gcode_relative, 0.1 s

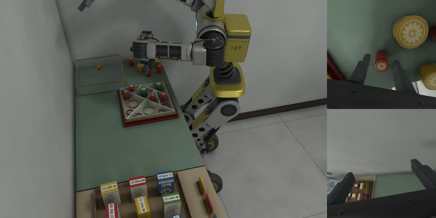R 570 139 1271, 51 70 -50, 52 -71 -47, 110. L 360 -107 800, 0 0 -100, -27 -96 0, 43. Base. Camera 175 1198 1720, 6 -73 -68, -100 -7 0

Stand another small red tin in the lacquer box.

T2 G91 G1 X0.0 Y0.0 Z0.0 A0.0 B0.0 C0.0 S0.0
